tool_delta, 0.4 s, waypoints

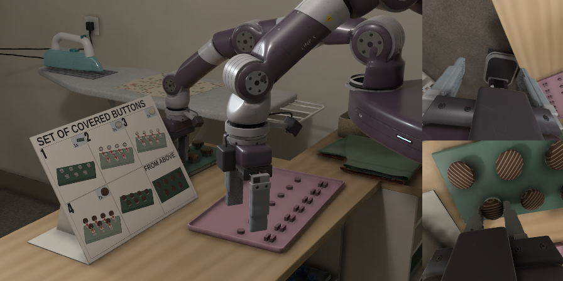R -94 670 1774, 0 100 1, 60 -1 80, 38. L 57 464 986, 0 100 0, -33 0 95, 94. Base. Camera 1503, 0 33 94, 100 0 0

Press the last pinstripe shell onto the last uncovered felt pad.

R499500509500500500490 L500500500500500500500 B500500500
